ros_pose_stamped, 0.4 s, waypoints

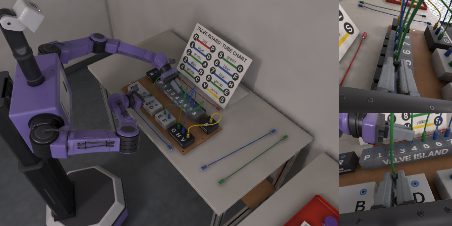R 508 128 905, 84 37 -39, 40 -92 0, 11. L 675 144 904, 38 -84 -38, -91 -40 -1, 11. Base. Camera 369 -963 2045, 14 64 -76, 97 -23 -2
right_pose: {position: {x: 0.5076, y: 0.1281, z: 0.9047}, orientation: {x: -0.817, y: -0.169, z: -0.539, w: 0.112}}
right_gripper: {position: 0.0115}
left_pose: {position: {x: 0.6748, y: 0.1444, z: 0.9038}, orientation: {x: 0.696, y: -0.455, z: 0.466, w: 0.301}}
left_gripper: {position: 0.0115}
base: {forward: 0.0000, left: 0.0000, turn_left: 0.000}

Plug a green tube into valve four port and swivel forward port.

right_pose: {position: {x: 0.5075, y: 0.1283, z: 0.8929}, orientation: {x: -0.818, y: -0.168, z: -0.539, w: 0.112}}
right_gripper: {position: 0.0000}
left_pose: {position: {x: 0.6749, y: 0.1440, z: 0.8907}, orientation: {x: 0.696, y: -0.455, z: 0.466, w: 0.301}}
left_gripper: {position: 0.0005}
base: {forward: -0.0001, left: 0.0000, turn_left: 0.000}
